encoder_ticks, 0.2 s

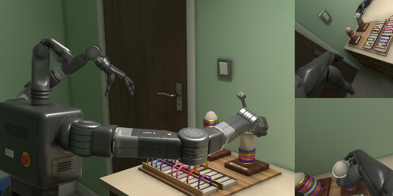R joints 88 58 -75 58 -71 32 -142, 719 -427 190, 46 70 -54, 84 -54 1, 42, tips 16 9 124, 15 86 126, 7 45 63, -10 42 56, -22 42 51. L joints 105 39 -66 84 92 -83 4, 565 154 295, 0 0 -100, -73 68 0, 96, tips 15 12 123, 21 -106 124, 4 -106 125, -13 -107 122, -28 -104 102. Torso joints 215. Base. Camera -743 -1186 691, 73 65 -22, 66 -75 -3
3051,2707,1191,2710,1245,2418,432,42,16,9,124,15,86,126,7,45,63,-10,42,56,-22,42,51,3247,2495,1300,3006,3090,1105,2096,96,15,12,123,21,-106,124,4,-106,125,-13,-107,122,-28,-104,102,215,0,0,2048

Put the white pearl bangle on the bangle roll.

2997,2702,1212,2702,1275,2385,386,27,16,21,124,16,74,125,7,45,63,-10,43,56,-21,41,51,3248,2495,1300,3005,3089,1105,2095,96,15,12,123,21,-106,124,4,-106,125,-13,-107,122,-28,-104,102,215,0,0,2048
